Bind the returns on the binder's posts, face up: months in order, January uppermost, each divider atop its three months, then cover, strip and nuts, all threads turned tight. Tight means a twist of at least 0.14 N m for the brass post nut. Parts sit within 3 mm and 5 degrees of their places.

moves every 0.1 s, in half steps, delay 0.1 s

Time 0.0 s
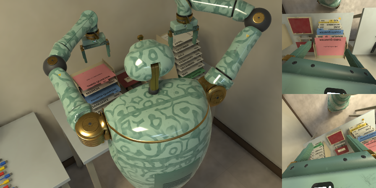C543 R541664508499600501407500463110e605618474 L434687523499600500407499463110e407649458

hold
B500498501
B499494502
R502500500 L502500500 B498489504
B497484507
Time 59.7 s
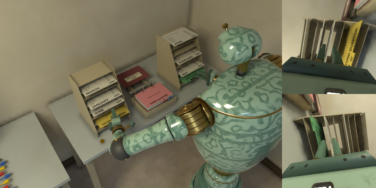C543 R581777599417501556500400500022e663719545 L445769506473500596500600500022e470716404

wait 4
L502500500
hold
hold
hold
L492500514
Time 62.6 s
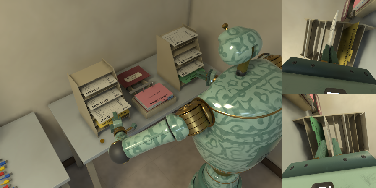C543 R581777598417501556500400500022e663719545 L450767498472501596500600499003e470714399

L587498446e507494462
L593500496
L594500545
L592500574
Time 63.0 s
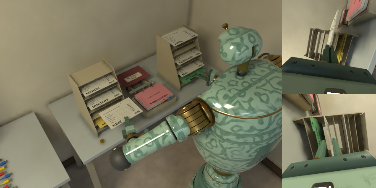C543 R581777598417501556500400500022e663719545 L468767492473500596500600500003e471713391

L591500578
L590500576e520550561
L590500574e525550566
L590500576500500500500e532550569
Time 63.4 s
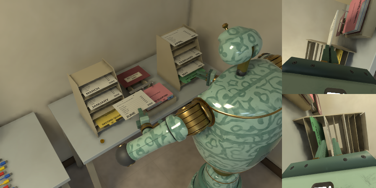C543 R581777599417501556500400500022e663719545 L486767508473500596500600500003e475723402

L588500576e538548570
L581500582498500498500e541542575
L572502588495500497500e542534581
L562502596493502495500
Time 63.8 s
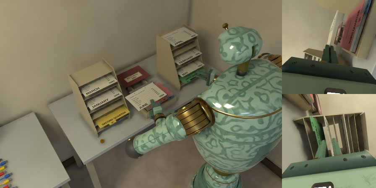C543 R581777599417501556500400500022e663719544 L504768526472501596501600499003e482733417

L548502601491502494500
L532500592491500494500
L521500577491500494500
L511500555493500495500
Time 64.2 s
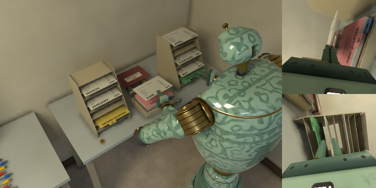C543 R581777599417501556500400501022e663719545 L513768546473508596505600493003e491737435

L504500532495500497500
L500500512
hold
L498498500
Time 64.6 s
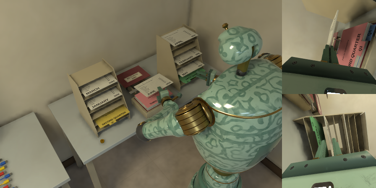C543 R581777599417501556500400500022e663719545 L514769552473511596507599490003e494736442

hold
R498500502 L500500498
R490498512 L500508498
R483498526 L499520496500502500500
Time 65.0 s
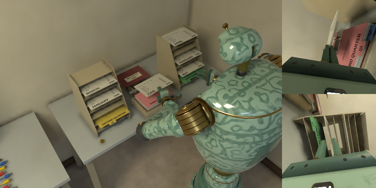C543 R580777599417501556500400501022e663719545 L514769552473511596507599490003e494736442

R475498540 L499530496
R470500545 L499536496e511506504
R475500538 L500536498
R483498526 L500530500
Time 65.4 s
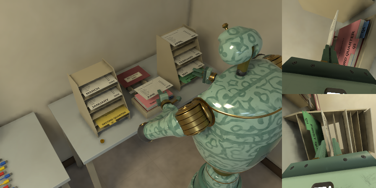C543 R575777607417500556500400500022e656721546 L513776552474511596507599490003e496738442

R492498512 L502524498
L502514498
hold
L500500500
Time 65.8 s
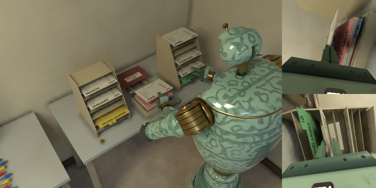C543 R573777609417500556500400501022e652722546 L514780551474512596507599490003e499739443

hold
L500498500502500502500
hold
hold
hold
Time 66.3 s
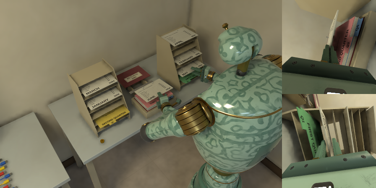C543 R573777609417501556500400501022e653722546 L514780552474511596506599491003e499739443

hold
L500498498
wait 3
R500500500502500500478 L500512498
R500498500 L500526498
R500494498 L500530500
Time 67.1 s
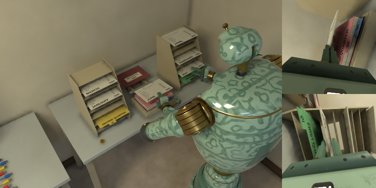C543 R573777610417500556500400500008e652722546 L513781551474511596506599491003e499740443

R502490500 L500524500500500500510
hold
R501496496500500502500 L501504496
R508496486 L508500486
